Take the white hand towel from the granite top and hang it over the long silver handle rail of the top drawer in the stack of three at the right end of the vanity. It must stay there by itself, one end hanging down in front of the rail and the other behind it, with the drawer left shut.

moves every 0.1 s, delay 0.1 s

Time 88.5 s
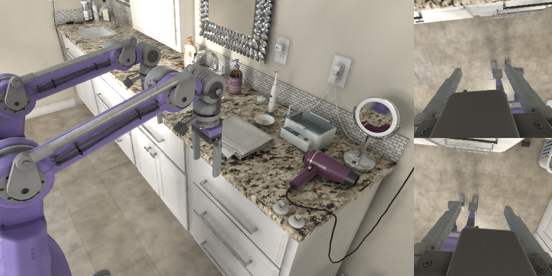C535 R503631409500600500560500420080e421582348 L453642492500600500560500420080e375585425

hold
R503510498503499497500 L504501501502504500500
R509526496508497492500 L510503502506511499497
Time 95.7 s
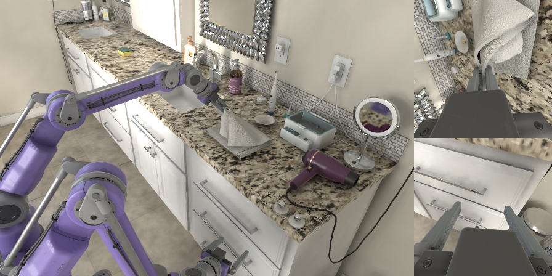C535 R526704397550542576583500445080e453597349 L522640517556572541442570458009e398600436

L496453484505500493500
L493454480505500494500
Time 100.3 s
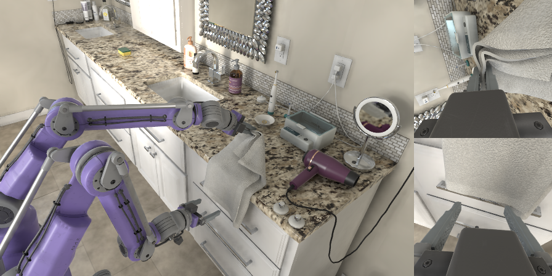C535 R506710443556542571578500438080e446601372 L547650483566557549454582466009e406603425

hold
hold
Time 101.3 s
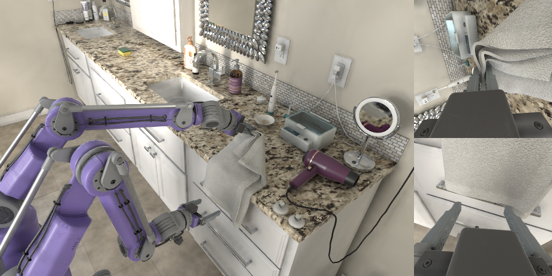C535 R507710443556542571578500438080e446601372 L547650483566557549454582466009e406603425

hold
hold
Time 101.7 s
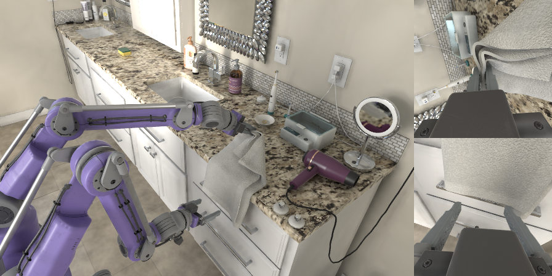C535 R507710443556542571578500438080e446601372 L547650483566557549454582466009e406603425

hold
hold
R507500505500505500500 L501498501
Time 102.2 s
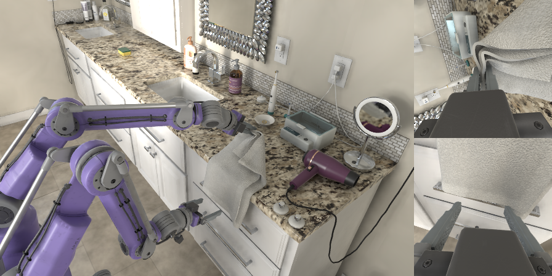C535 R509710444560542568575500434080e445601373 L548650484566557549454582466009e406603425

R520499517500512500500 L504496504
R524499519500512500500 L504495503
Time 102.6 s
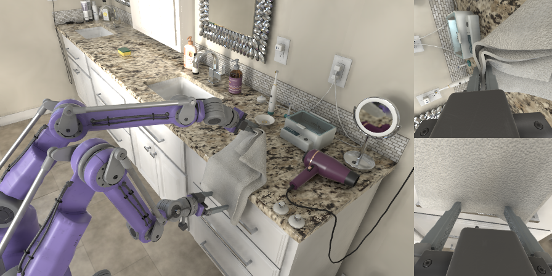C535 R518709452570543557563500422080e444603377 L549648485566557549454582466009e408605426

R522499515
R515500510500501500500 L500499500
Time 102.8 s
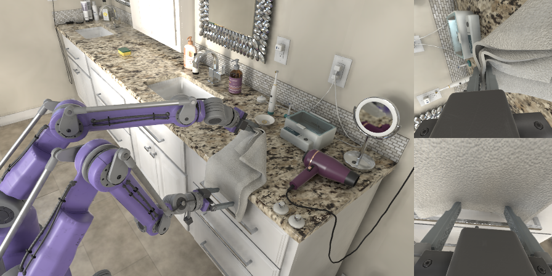C535 R523709456573542554560500420080e445605379 L549648485566557549454582466009e408605426

R508500505
R503501502 L499499499
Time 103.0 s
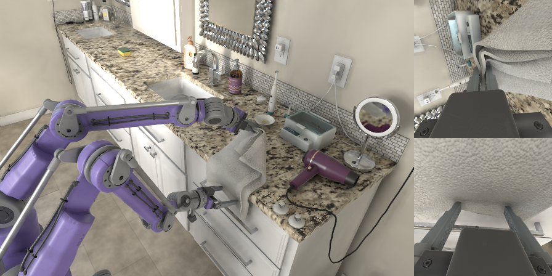C535 R526709458573542554559500420080e446606380 L549648485566557549454582466009e408605426

R501506501 L491496494
R500513500 L482493487
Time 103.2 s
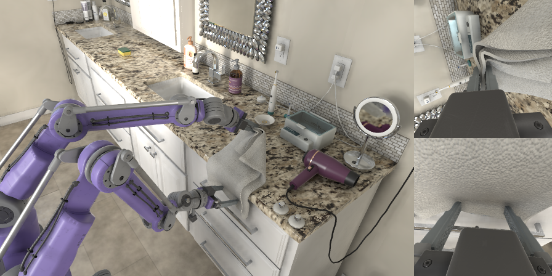C535 R526709458573542554559500420080e446606380 L548648484566557549454582466009e408605426

R500516500 L476491482
R500516500 L475491482
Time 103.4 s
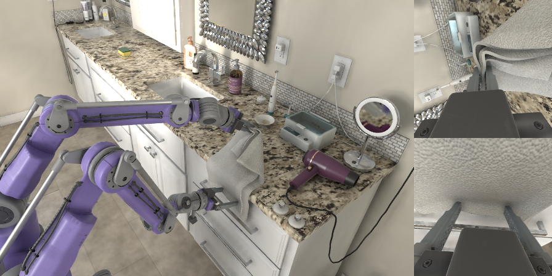C535 R526713458573542554559500420080e447608381 L544646481566557549454582466009e404600425

R501516501 L476491483
R501517501 L476492482
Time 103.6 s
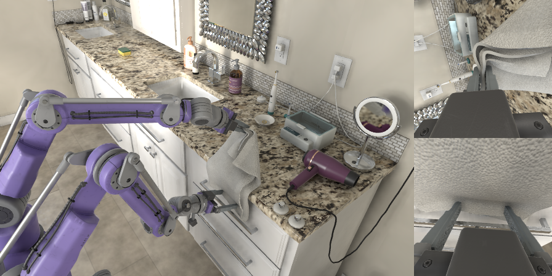C535 R526717458573542554559500420080e449612384 L537643476566557549454582466009e395594422

R500516500 L476493482
R500515500 L476494482
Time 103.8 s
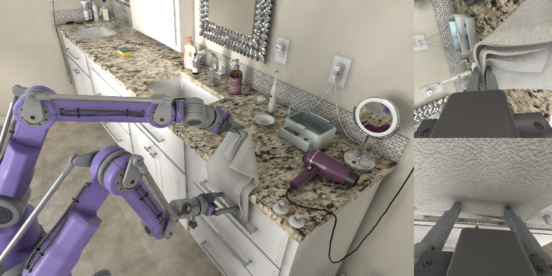C535 R526720458573542554559500420080e450613385 L533642473566557549454582466009e392592421

R501510500 L475495482
R499504499 L476497482
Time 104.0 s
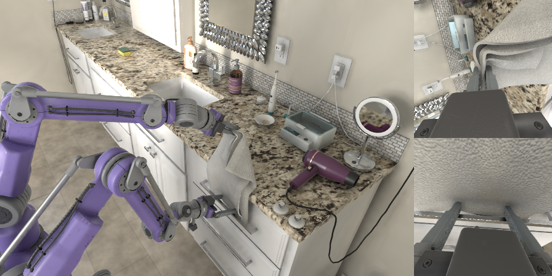C535 R526723458573542554560500420080e451617387 L526641468566557549454582466009e384587418

R492500494 L485502487498500502500
R484498489 L494508493497500504500
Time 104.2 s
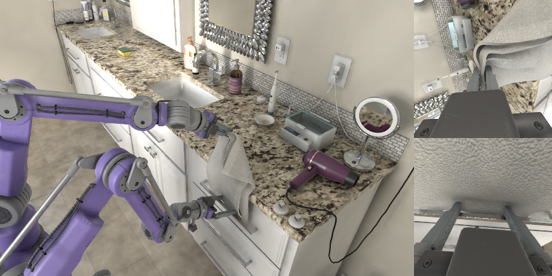C535 R525723457573542554559500420080e451616386 L522641465566558548453581465009e380586417

R479502486499500501500 L499513495496500505500
R477508485498500502480 L500514495496500505500
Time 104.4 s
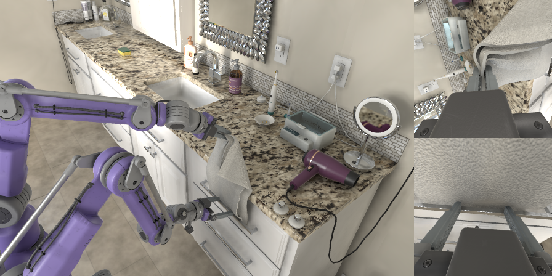C535 R520723454573543554560500420080e450615386 L522644464563562547450579463009e381586417

R478516490496500505500 L499516494495500506500
R481522496493500509500 L498518492495500507500
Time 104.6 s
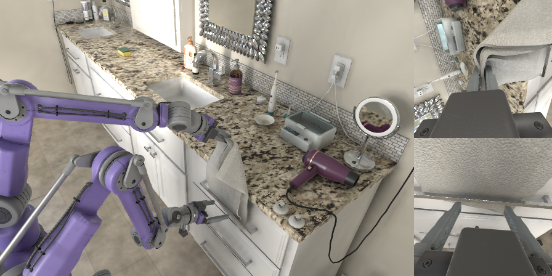C535 R516726451571546553559500420078e449615387 L522647462561566545447575461009e383587418

R488516499494500508500 L498519492494500508500
L497520491494500508500
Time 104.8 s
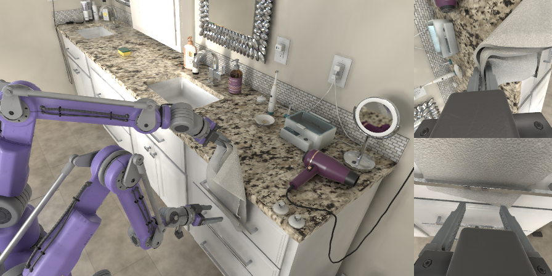C535 R513730451568553550560500420060e449615387 L521651461557571542443571458009e385587418

L497520491494500508500
R500500500 L497519491495500507500
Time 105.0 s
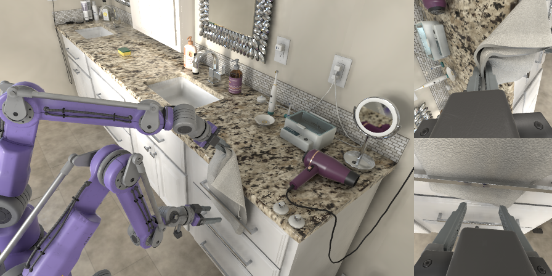C535 R512730451568554550559500420060e449615387 L521655459554574540440567456009e386588418

L498512495496500505500
hold
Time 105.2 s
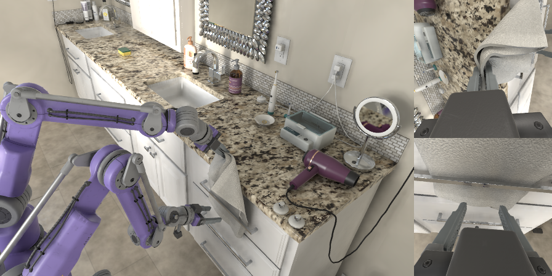C535 R512730451568554550559500420060e448615387 L520659457551578537437563454009e387589418

L500500500
hold
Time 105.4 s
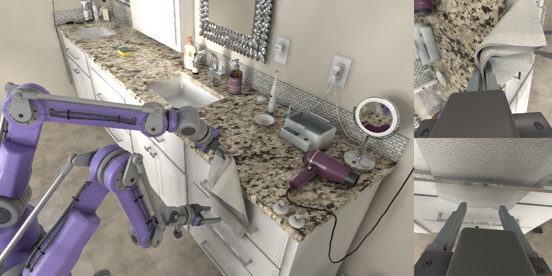C535 R512730451568554550559500420060e448615387 L520659457550579536437562453009e388589418

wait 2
R509499481500497500500
R517498462500494500503 L498501500
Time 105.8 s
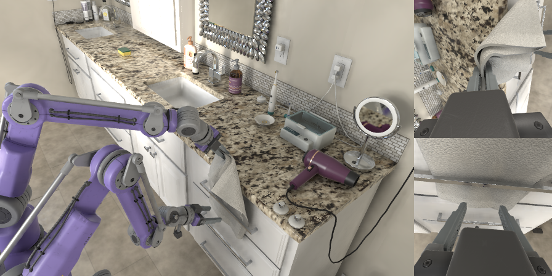C535 R512730451568554550559500420060e449615387 L520659457550579536437562453009e388589418

R520497455500493501500 L494508501499502501500
R520497456499493501505 L489516503499505502500
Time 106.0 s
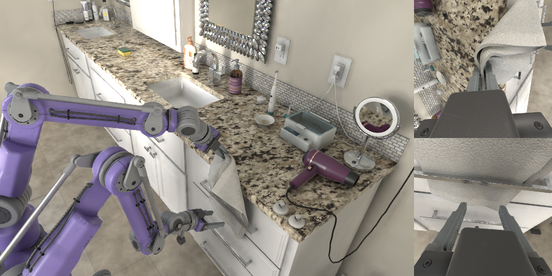C535 R516730443565554553563500422060e452614383 L520659457550579536437562453009e388589418

R519497456499493501500 L485520505499506502500
R519497456499493501500 L485521505499506502500
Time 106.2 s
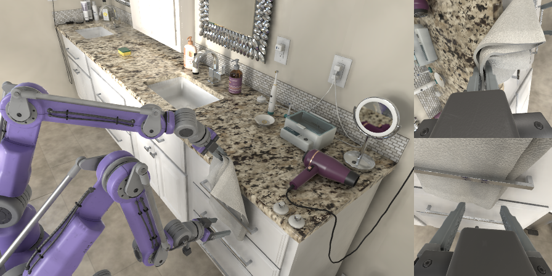C535 R522729431561555556568500426065e458611374 L517664458551579534434561456009e386588419

R519496456499493500500 L486521504498506502500
R519496457500493500503 L485521503498506503500
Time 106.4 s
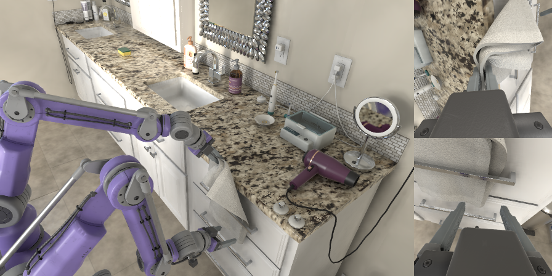C535 R525729423559556558570500429065e459611370 L514667459551580532432560458009e385588419

R519497457500493500500 L484520501499505503500
R519497457499493500500 L483520497499504502500
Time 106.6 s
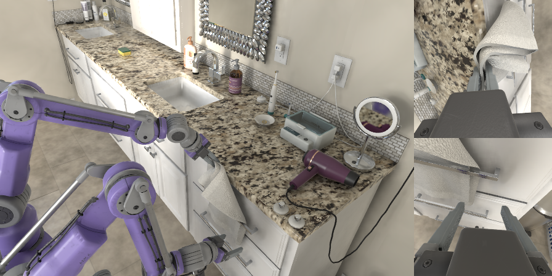C535 R530728411555556562575500434068e464610361 L510673460551581528429558461009e383587420

R519497456499493501500 L481520492
R518497459499493501500 L479519488500501501500
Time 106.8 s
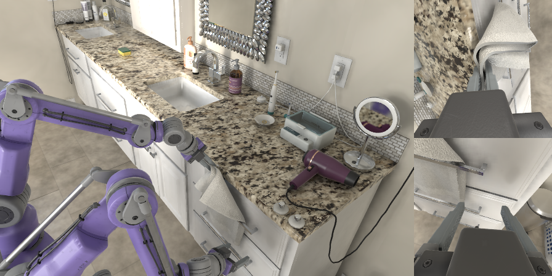C535 R534727402551557565578500438068e466609354 L507677459551582526428558462009e381586419

R511498475 L477519485
R504500492500499500503 L477519484500499501500
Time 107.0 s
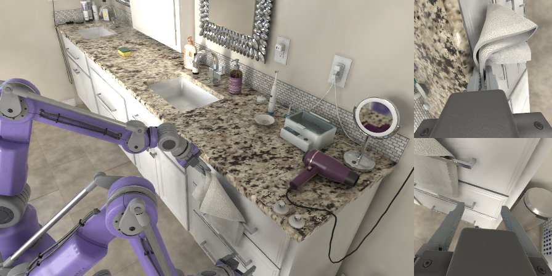C535 R537726395548557566581500441068e466609352 L503681457551582526428558462009e380586419

L478520484
L479522484499499501500
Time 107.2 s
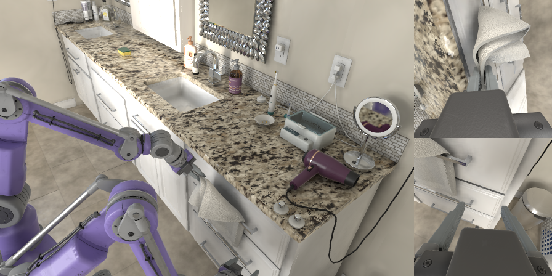C535 R538726393547557567582500442071e467610350 L497686453551582527428558462009e377585418

L481525485500499501500
L483529488500498501500
